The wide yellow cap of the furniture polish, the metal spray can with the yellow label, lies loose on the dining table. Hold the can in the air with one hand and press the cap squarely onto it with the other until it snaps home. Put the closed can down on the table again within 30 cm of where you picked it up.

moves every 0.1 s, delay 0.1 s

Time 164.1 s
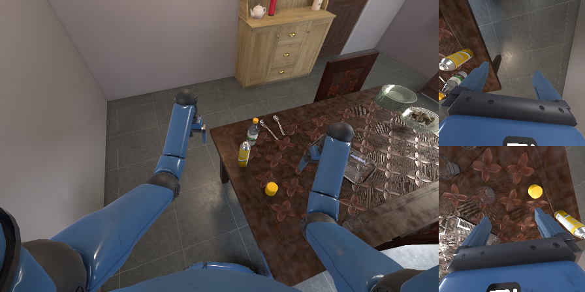C552 R601674353500600500400500507094e572641283 L470664385500600500400500507094e457628310

hold
R498499500501500500500 L503500500502501499500
R496499500503500500500 L507501501504503498500
R492499499506499500500 L513502503507505497500
R489498499508499500500 L519503504510508495500
R487498499510499500500 L523503505513510493500
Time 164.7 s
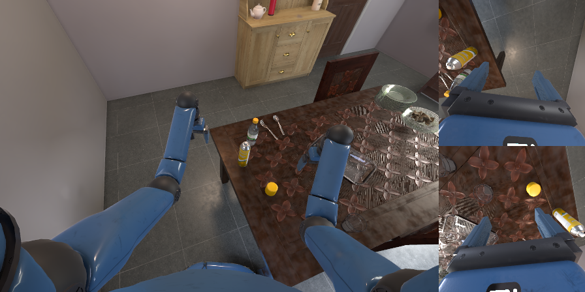C552 R598674353500600508400500507094e570643278 L475665386505599510401504515094e458632306

R486498500510498500500 L525503505514510493500
R487498500510499500500 L525503505513509493500
R487498500510499500500 L524503505513509493500
R486499500510499500500 L524503505514510493500
R486499500510499500500 L524502504513510493500
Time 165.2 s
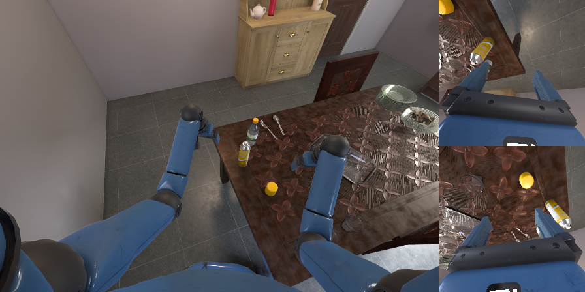C552 R591673353500597525400499504094e566647271 L488667389520593530406510533094e458637299

R487498500510498500500 L525502504513509493500
R487497500510498500500 L525502504513509493500
R486497499510499500500 L525502504514510493500
R486498499510499500500 L524502504514510493500
R487498500510499500500 L524502504513509494500
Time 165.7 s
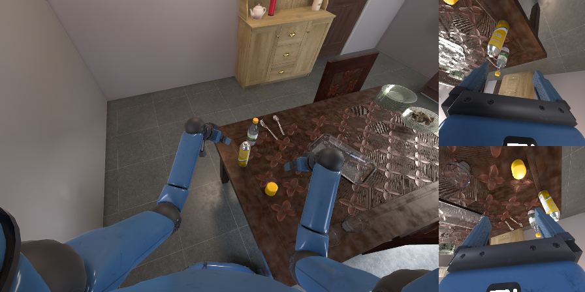C552 R584672353500590543400499502094e561651260 L501668392539580546416510553094e458642291

R487497500511499500500 L525501504513510494500
R486497500511499500500 L525502503513510493500
R486497500510498499500 L524502503513510493500
R487497499510498499500 L524501503513509493500
R487497499510499500500 L523501503513509493500
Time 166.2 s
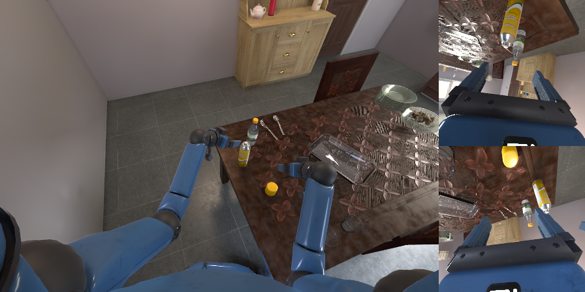C552 R576670353499579562400500499094e556653245 L517669394559559555429504570094e458645286

R490498499508499500500 L518501502511507494500
R493499500505499500500 L512500501507505496500
R496499500 L506500500
R498500500501500500500 L502500500501501500500
R500500500
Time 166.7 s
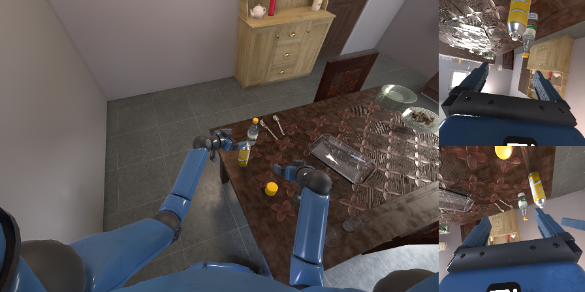C552 R572669353499573568400500498094e554654240 L522669395567549556435500576094e459645285

hold
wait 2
R500500500
R500503500e500503500 L500502500e500503500
R500508500e500508500 L500507500e500508500
R500513500e500514500 L500513500e500514500
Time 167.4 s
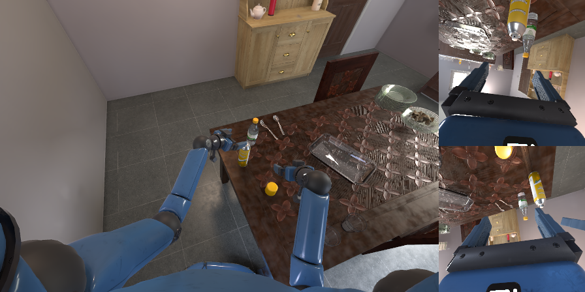C552 R572669353499573568400500498094e554653240 L522670394567549556435500576094e459645285

R500517500e500518500 L500518500e500518500
R500521500e500520499 L500521500e500520500
R500525500e499520498 L500525500e500521499
R500525500e500520498 L500525500e500521499
R500521500e500520499 L500521500e500521500
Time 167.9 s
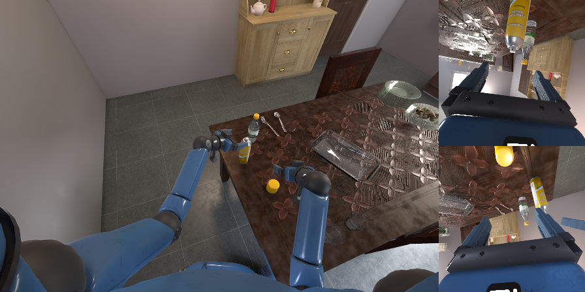C552 R572671353499573568400500498094e554653240 L522671394566549556435500576094e459645285

R500519499e500520500 L500519500e500521500
R500520499e500521500 L500520500e500521500
R500521500e500521500 L500521500e500521499
R500519500e500521501 L500519500e500521499
R500519500e500521501 L500519500e500521499
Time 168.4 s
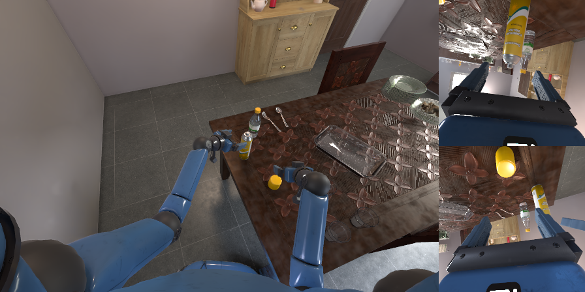C552 R572671353499573568400500498094e554653239 L522671395566549557435500576094e459645285

R500520500e500521500 L500521499e500521499
R500521500e500520500 L500521499e500521499
R500520500e500520500 L500519500e500520500
R500519500e500520500 L500519500e500520500
R500519500e500520500 L500519500e500520500
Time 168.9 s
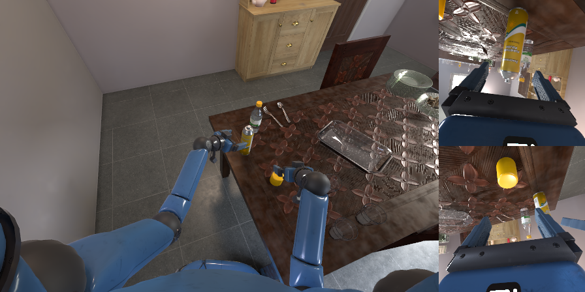C552 R572671353499573568400500498094e554653240 L522671394567549556435500576094e459645285

R500520500e500520500 L500521500e500520500
R500520500e500520500 L500520500e500520500
R500519500e500520500 L500519500e500520500
R500520500e500520500 L500519500e500520499
R500519500e500520500 L500519500e500520499
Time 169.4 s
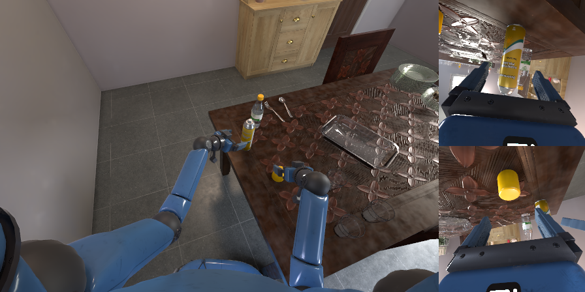C552 R572671353499573568400500498094e554653240 L522671394567549556435500576094e459645285

R500517499e500520500 L500518500e500520499
R500513499e500520502 L500514500e500520500
R500509500e500515502 L500509500e500515500
R500504500
hold
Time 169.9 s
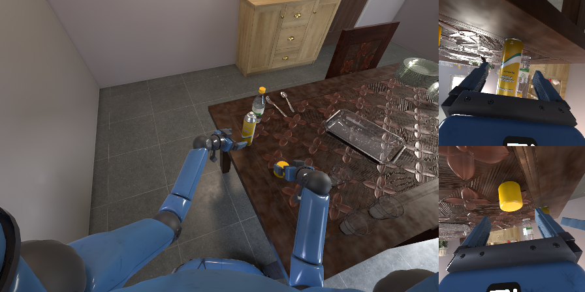C552 R573669353499573568400500498094e554653240 L522669394567549556435500576094e459645285

hold
hold
hold
R500505503 L504504503
R499511507 L510508508
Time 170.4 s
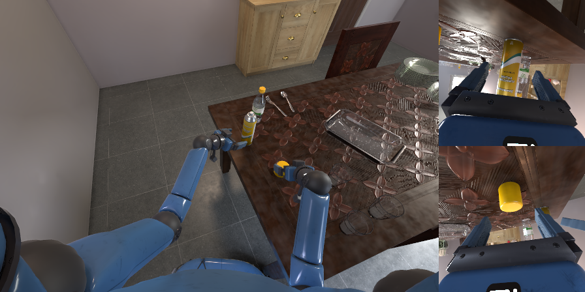C552 R573670353499573568400500498094e554653240 L523670395567549556435500576094e459644286

R499517512 L517513515
R500522515500500500493 L522517520500500500493
R500525517 L524519522
R500524517 L525519521
R499520514 L521516518
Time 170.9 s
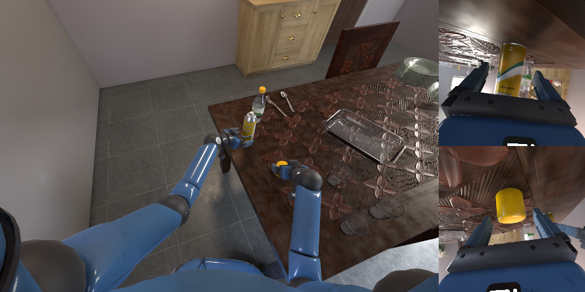C552 R572681360499573568400500498087e555653244 L533678404567549556436500576094e465638296

R499516511 L516512514
R500510507 L511507509
R500506504500500500472 L506504505500500500460
R500503502 L503502502500500500460
R500501501 L502501501500500500460
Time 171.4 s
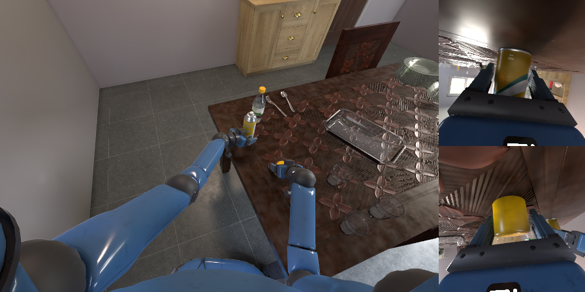C552 R572687365499573568400500498066e556653248 L540683410567549556436500576066e472627307

R500501500 L501501501500499500490
L500501500500499500490
L500501500500500500490
hold
hold
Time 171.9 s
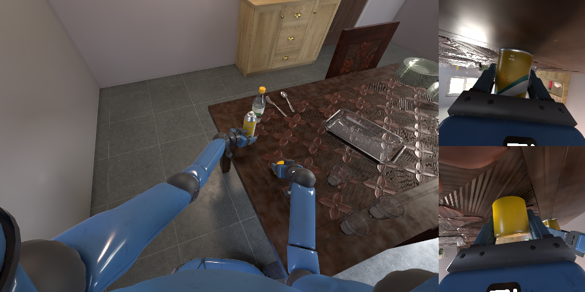C552 R572687366499573568400500498063e556653248 L541683410566549557435500576064e472626309

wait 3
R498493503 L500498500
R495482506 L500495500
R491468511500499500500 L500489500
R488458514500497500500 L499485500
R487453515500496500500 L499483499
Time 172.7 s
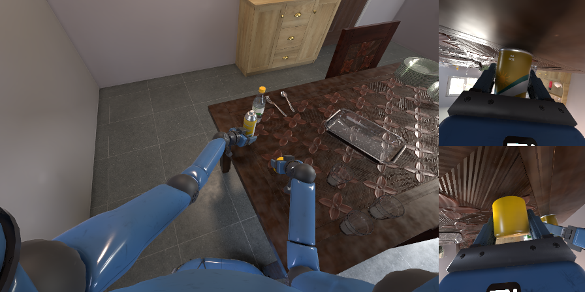C552 R570680368498573568400500497063e556653251 L541681410566549557435500576064e472627307

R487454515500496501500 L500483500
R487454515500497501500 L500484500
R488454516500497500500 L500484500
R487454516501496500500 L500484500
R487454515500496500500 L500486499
